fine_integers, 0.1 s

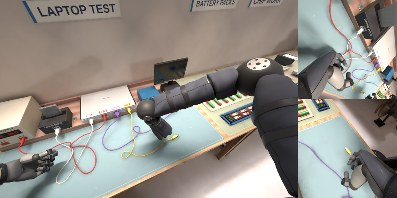R 473 -39 888, 53 17 -83, -43 -79 -43, 13, tips 17 28 106, 17 67 108, 6 44 74, -10 41 66, -21 39 60. L 317 364 932, 56 -81 -18, -23 -36 90, 11, tips 18 -29 106, 17 -65 107, 6 -44 74, -10 -40 66, -21 -39 59. Base. Camera 132 3 1403, 72 2 -69, 3 -100 0
47258,-3946,88828,-26120,7953,-6763,1261,1725,2754,10623,1745,6678,10785,619,4351,7421,-955,4057,6641,-2098,3868,5991,31731,36357,93224,18014,1844,7345,1058,1785,-2881,10612,1749,-6516,10745,650,-4361,7425,-978,-4017,6588,-2141,-3932,5941,0,0,0

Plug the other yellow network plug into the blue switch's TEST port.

45922,-6271,88845,-27283,9146,-7093,1280,1736,2742,10650,1761,6676,10782,615,4365,7450,-955,4058,6665,-2113,3913,5952,31709,36349,93197,18014,1845,7346,1075,1800,-2811,10631,1725,-6513,10737,648,-4364,7437,-980,-4033,6562,-2065,-3946,5875,-2,1,0
